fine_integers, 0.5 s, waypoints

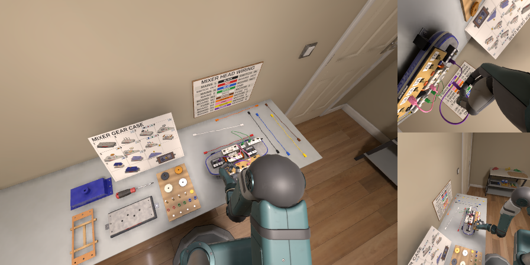R 161 498 189, 70 67 -24, -71 68 -16, 0, tips 18 40 107, 19 51 109, 7 45 62. Base. Head 82 58. Camera -50 242 930, 7 52 -85, 99 -14 0
16149,49751,18893,-8265,16378,4237,0,1805,3986,10731,1932,5115,10853,661,4527,6223,0,0,0,14316,10138

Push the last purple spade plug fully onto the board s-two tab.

10943,53143,22306,-12138,18390,1380,0,2112,6188,9027,2440,3107,9149,680,4532,6156,0,0,0,14310,10137
